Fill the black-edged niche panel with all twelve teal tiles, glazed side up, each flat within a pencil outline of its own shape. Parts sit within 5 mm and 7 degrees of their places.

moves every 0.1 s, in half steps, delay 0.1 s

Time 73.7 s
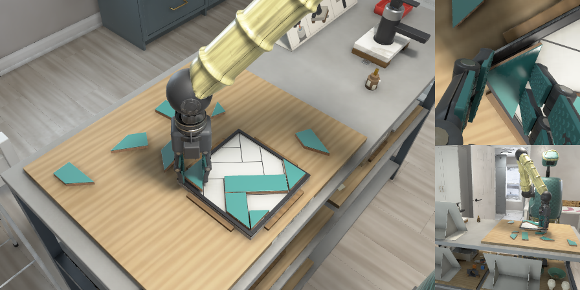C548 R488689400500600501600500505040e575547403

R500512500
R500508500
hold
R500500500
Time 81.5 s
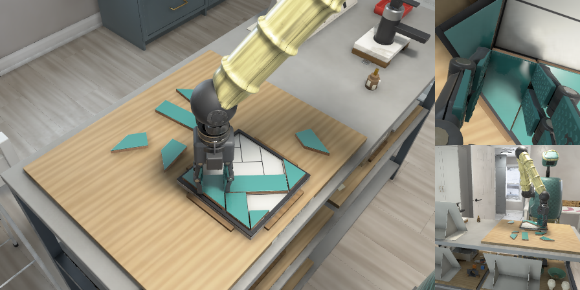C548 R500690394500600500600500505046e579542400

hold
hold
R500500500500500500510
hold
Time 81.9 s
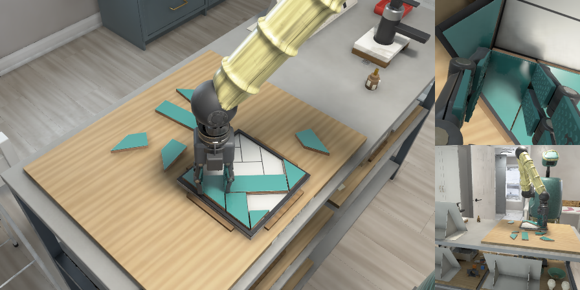C548 R500690394500600500600500505046e579542400

hold
hold
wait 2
R499492498
R498482501e514496507
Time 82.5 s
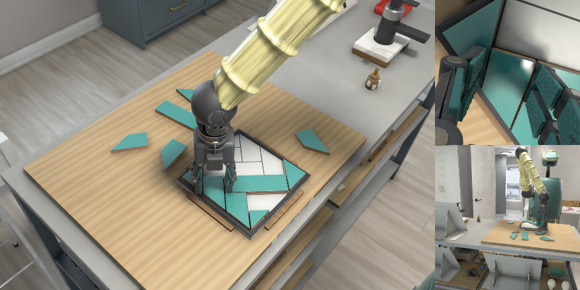C548 R500690394500600500600500505056e579542400

R502474514500502500500
R503474531500504500500
R504480563500508500500
R505486588500512500500
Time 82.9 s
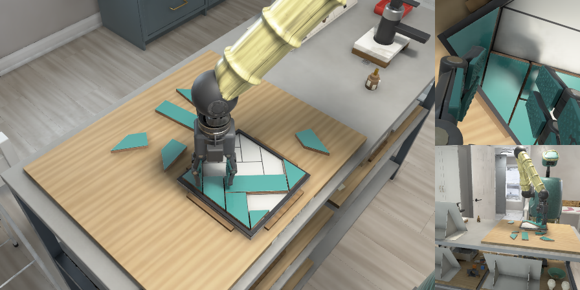C548 R500686397500600500600500504056e583541402

R506494608500516500500e533522551
R505498617500516500500
R506502621500516500500
R507502618500516500500
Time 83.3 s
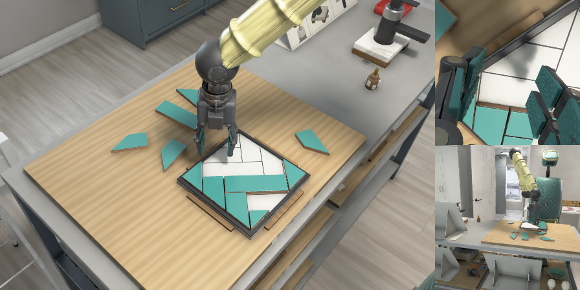C548 R501684419500600500600500493056e590545412

R507508618502518499500e515534545
R505516617502516499500e511540546
R505522607501514502500e505540540
R503524587501512502500e500534531
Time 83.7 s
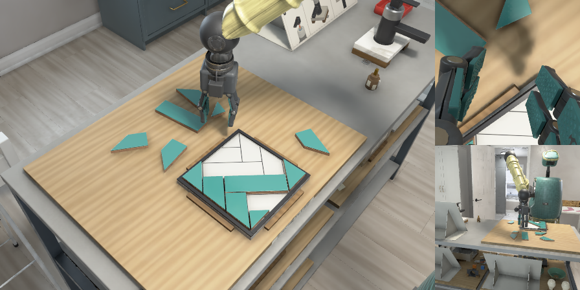C548 R502685442500600499598500482056e594553422

R503520556503508500500e496524520
R501512528503504500500
R499506508
R498500501
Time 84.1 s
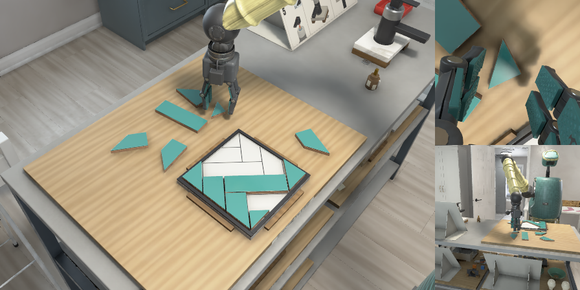C548 R503689459500600499597500475056e594559428

hold
hold
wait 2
R500500497
hold
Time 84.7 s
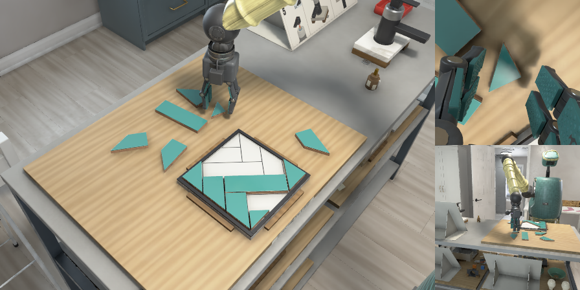C548 R503690459499600500597501474056e594559428

hold
hold
R497510500500502500486
R497520500500504500500
R498522501
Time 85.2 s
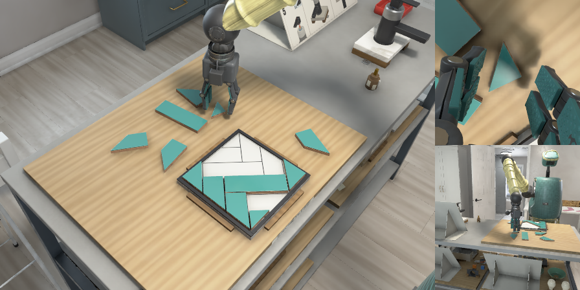C548 R503691459499600500597501474050e593559428

R500516500
hold
hold
hold
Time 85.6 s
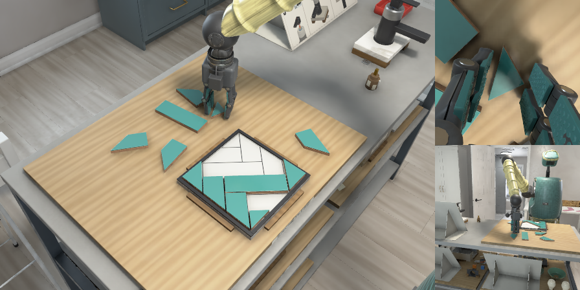C548 R503694459499600500596501473042e591561428

R500500500500500500475
hold
hold
hold
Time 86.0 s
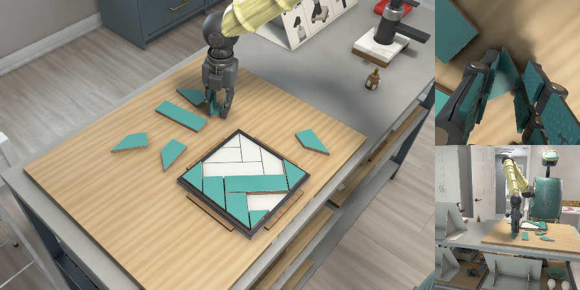C548 R503694460499600500596501473026e592561428

R499492498
R499480498
R502464493500504500500
R506452482500508500500e520470483
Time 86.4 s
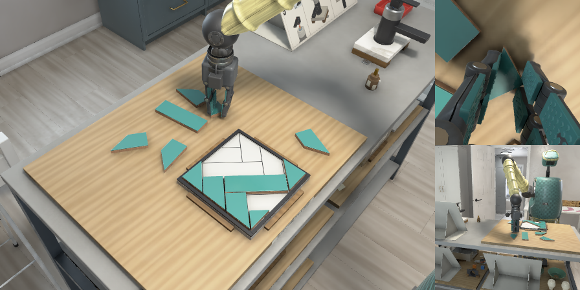C548 R503692459499600500596501473026e592560427

R513452463500514500500e519460473
R520466441499524498500e509450458
R524484421500534497500e496446446
R527502408500538497500e488450439
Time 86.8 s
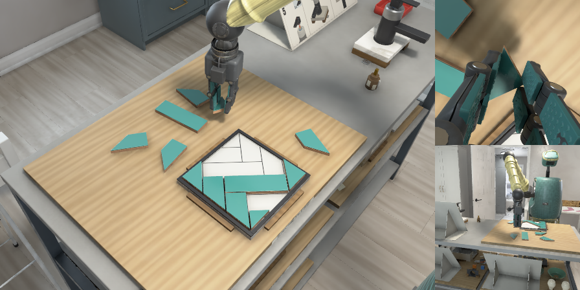C548 R506684452499600500592501462026e595551421

R528512410500538500500e482456439
R526516423500534500500e481466448
R519516442499526498500e482478463
R510514465497514500500e487490479
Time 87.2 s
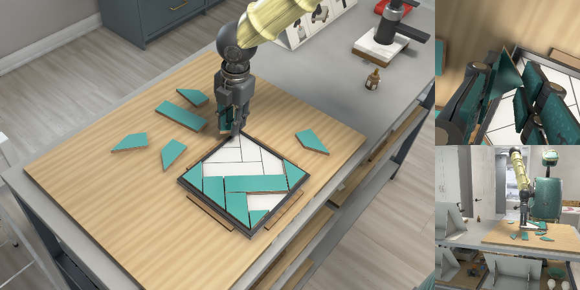C548 R511685433499600501578501438026e592541408

R504510483497506500500e493498492
R502504496500502500500e499500498
hold
hold
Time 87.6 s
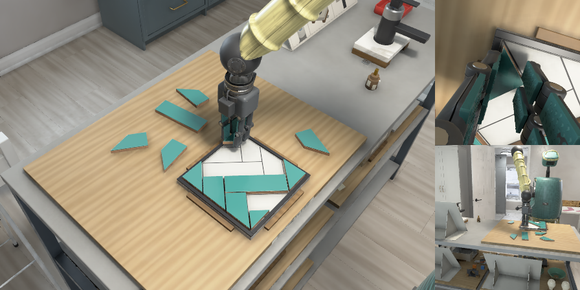C548 R513688429500600500574500433026e589540405

hold
R500500500
R500502500
R498506501
R498508501
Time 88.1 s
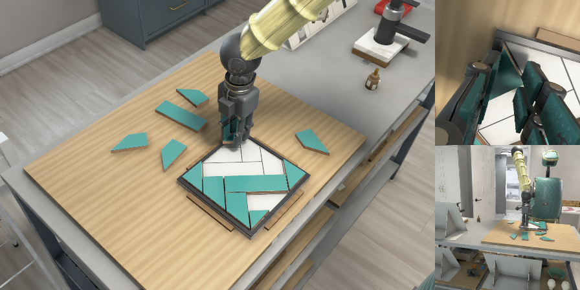C548 R513688429500600500574501433026e589540405

R500510500
R500512500
R500510500
R500506500
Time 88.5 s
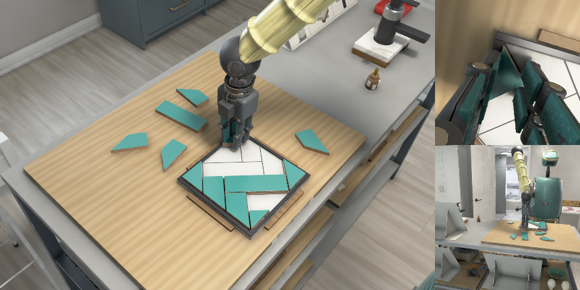C548 R513690429500600500574500433026e588541406

hold
hold
R499500498500500500512
hold
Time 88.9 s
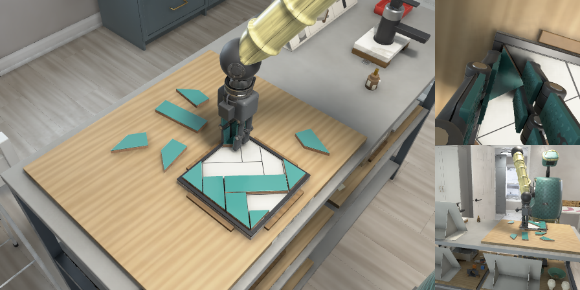C548 R513691429499600500574501433026e588542406

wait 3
R500500500
hold
hold
R500490500500500500518
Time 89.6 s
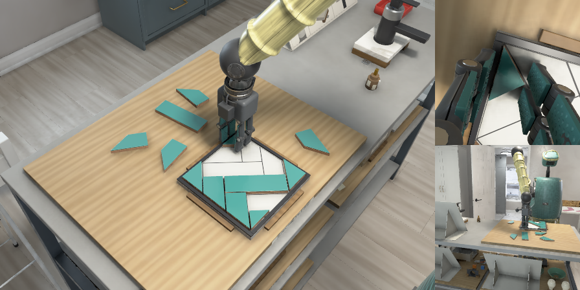C548 R513691429499600500574501433038e587542406

R498480501500498500500
R493470511500488500500
R487468525500474500500
R471476549500452500500e531530555
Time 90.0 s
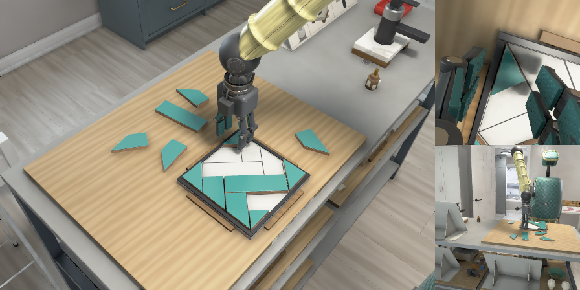C548 R512687430499600500576501435056e590541406

R459486572500430500500
R451496587500414500500
R446502594500406500500e513584589
R443508594500404500500e505594585
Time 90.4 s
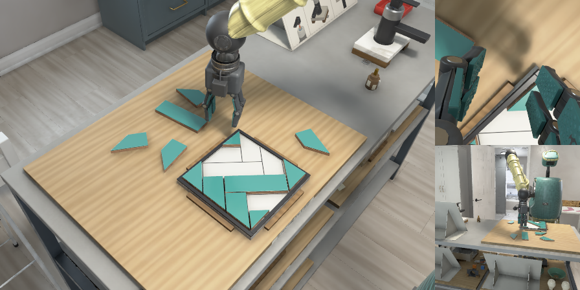C548 R504683444500600500598500479056e595550420

R446516594500406503500
R451524584500416503500
R458524571501430502500
R472520545501452502500
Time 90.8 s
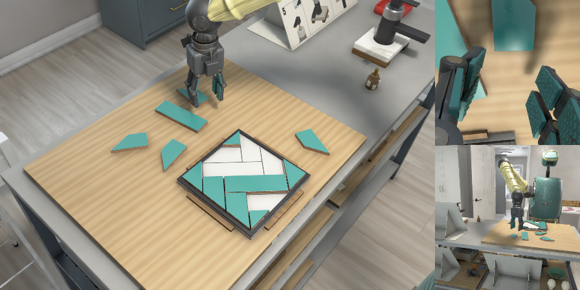C548 R493686464500600499589500546056e595571436

R485514523501474502500e495532515
R495506507
R497502500501498502500
hold
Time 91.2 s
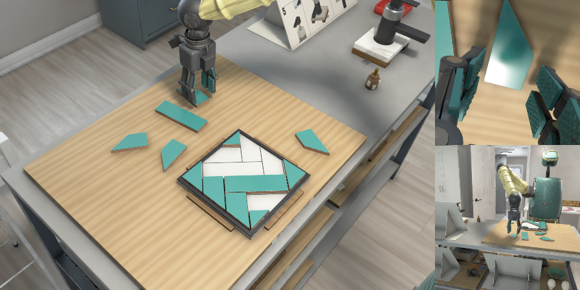C548 R489690471500600499575500566056e593579440

hold
R500512500
R500522500
R497522500
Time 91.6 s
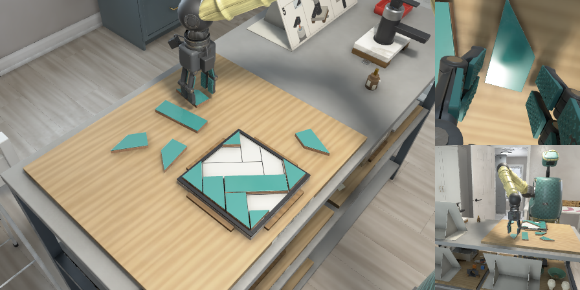C548 R489691471500600500575500566056e592579440

R497514500
hold
R502502499
hold
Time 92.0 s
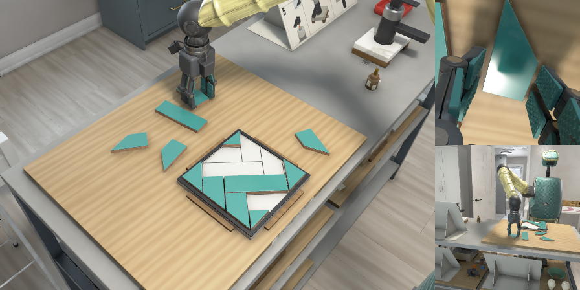C548 R489694471500600500575500566056e591581441

hold
R499498498500500500480
hold
hold
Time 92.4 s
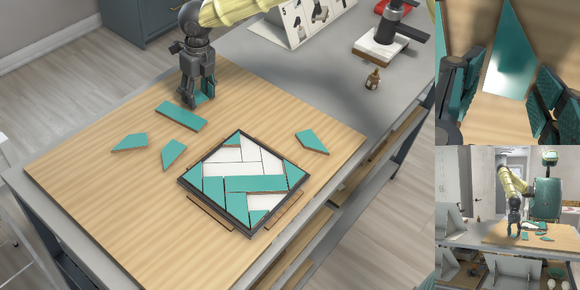C548 R489694471500600500575500566055e591580441

R500500500
R500498500
R500486500
R502472499
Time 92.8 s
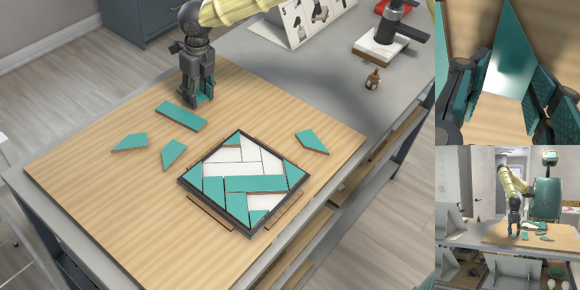C548 R489694471500600500575500566046e591580441

R508456488500504500500e518472493
R516448473500510500500e528460489
R532458449500518500500e533448483
R545474427500526500500e537438476
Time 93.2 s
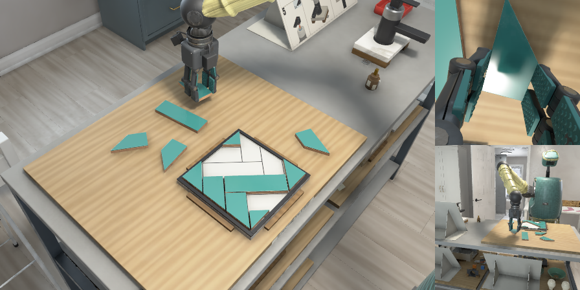C548 R491685467499600500579501562046e595575439

R556486412500532500500e538434470
R561494405499534498500e534436466
R564498403499536498500e527438461
R561500403499536498500e523438456
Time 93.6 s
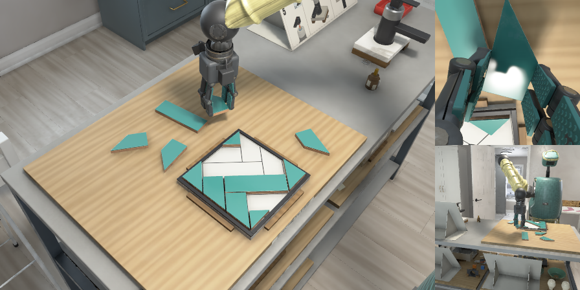C548 R504683448499600501591501541046e603561433

R561504403499536498500e515442453
R563512404499536498500e507444449
R558516414499532498500e499452453
R547518428499526498500e495464460
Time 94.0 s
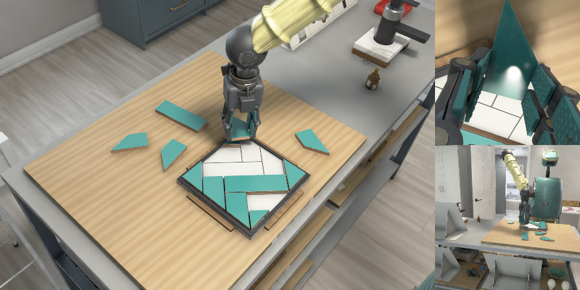C548 R517685428499600501599501515046e606547422

R531516453499516498500
R516512476499508498500
R506504492499504498500
hold
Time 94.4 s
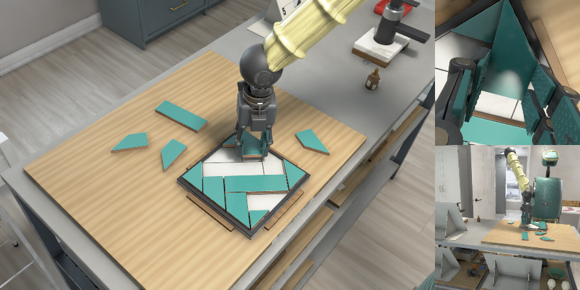C548 R523688419499600500600501504046e605542415

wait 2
R499500498
R498502501
R498506501
R500510500
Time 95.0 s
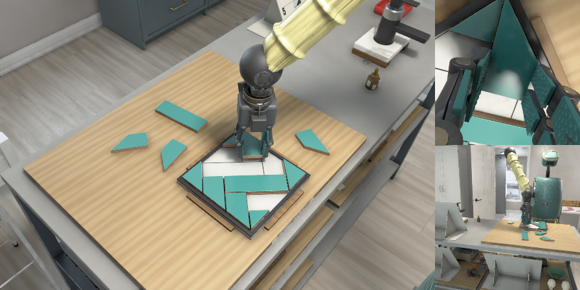C548 R523688419500600500600500504046e604542415

R500510500
R500510500
R500508500
R500506500
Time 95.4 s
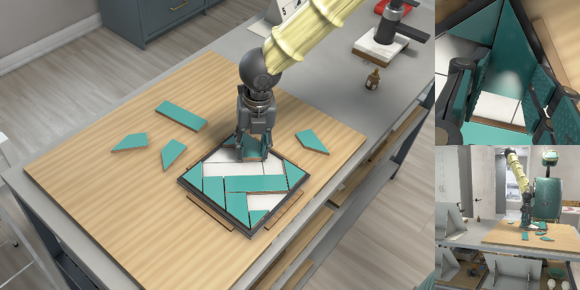C548 R523690419500600500600500504046e603543416

R499504498
hold
R500500500
hold
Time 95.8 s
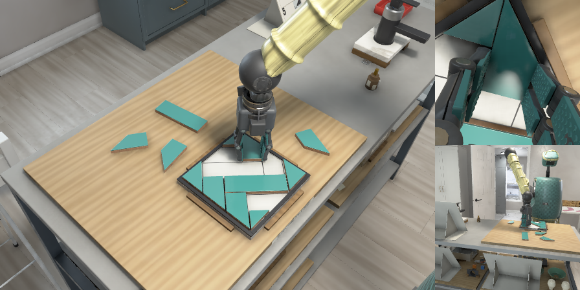C548 R523691419500600500600500504046e602543416

hold
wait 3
R500500497500500500510
hold
hold
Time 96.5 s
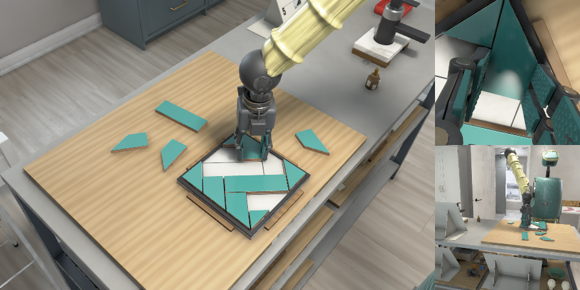C548 R523691419500600500600500504046e602543416

hold
hold
hold
R500490500
R497480503500498500500
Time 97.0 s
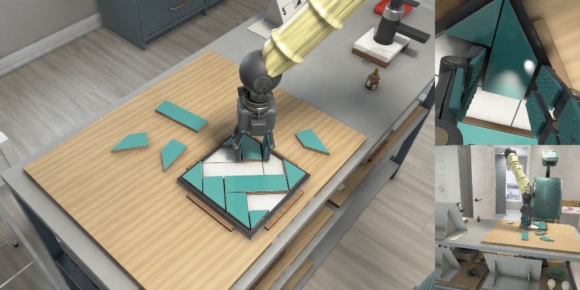C548 R523691419500600500600500504056e602543416

R487470509500492500500
R473466521500484500500
R446474541500468500500e503530534
R422484559500454500500e487554553
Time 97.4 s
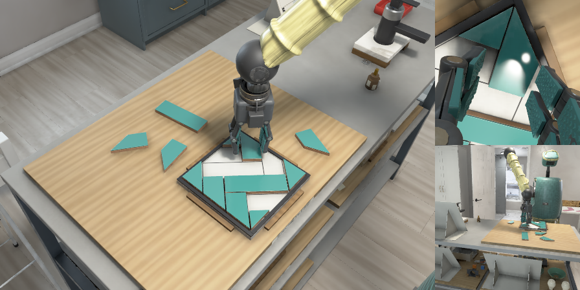C548 R520685421500600500599500510056e605543417

R407496572500446500500e471572559
R399502576500440500500e459578554
R396510579501438502500e449586549
R398516577501440502500e444586543
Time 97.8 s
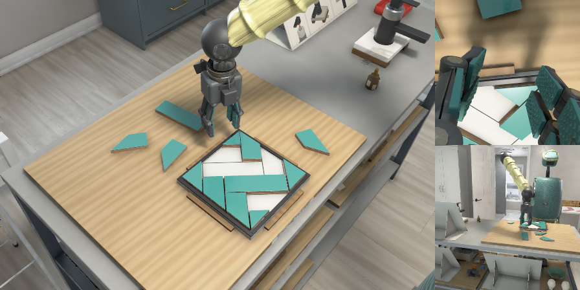C548 R501684436501600499588500548056e599557428

R408524571501446502500e444582533
R423526558501454502500
R450522537501470502500
R473514518503484503500
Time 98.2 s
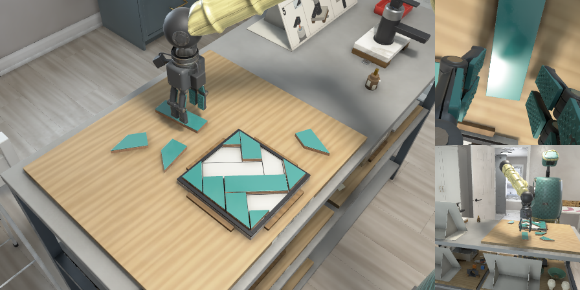C548 R481688451501600499562500578056e587575436

R490506506
R496500501501498502500
hold
hold
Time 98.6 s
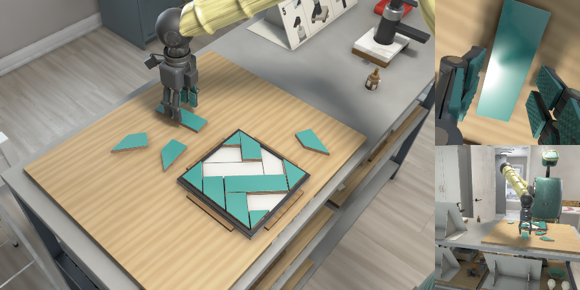C548 R478690454500600500556500583056e584578436

R500512500
R500522500
R499522498500502500500
R499514498
